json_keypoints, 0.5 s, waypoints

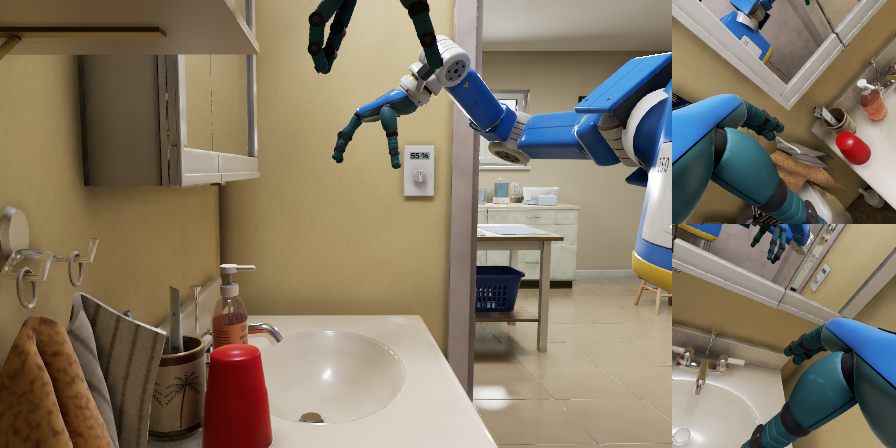R 543 -256 368, 18 16 -97, 94 -32 13, 96, tips 15 -12 123, 21 106 124, 4 106 125. L 492 149 464, 0 0 -100, -100 0 0, 96, tips 15 12 123, 21 -106 124, 4 -106 125. Camera 450 720 349, 15 -98 -10, -99 -15 0
{"right": {"points": [520.9, -274.1, 484.9, 488.5, -237.0, 361.1, 597.4, -274.1, 375.7], "thumb": [15.0, -12.1, 123.1], "index": [21.2, 105.7, 124.2], "middle": [4.0, 106.4, 125.3]}, "left": {"points": [492.4, 148.8, 584.2, 434.2, 148.9, 464.3, 550.2, 149.0, 464.1], "thumb": [15.2, 12.0, 123.1], "index": [21.2, -105.6, 124.2], "middle": [4.1, -106.2, 125.3]}}

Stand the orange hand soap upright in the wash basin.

{"right": {"points": [515.8, -189.0, 375.8, 535.4, -117.4, 265.1, 613.0, -201.2, 285.4], "thumb": [15.0, -12.0, 123.1], "index": [21.2, 105.6, 124.3], "middle": [4.0, 106.3, 125.3]}, "left": {"points": [492.5, 149.0, 584.0, 434.5, 149.0, 464.0, 550.5, 149.1, 463.9]}}
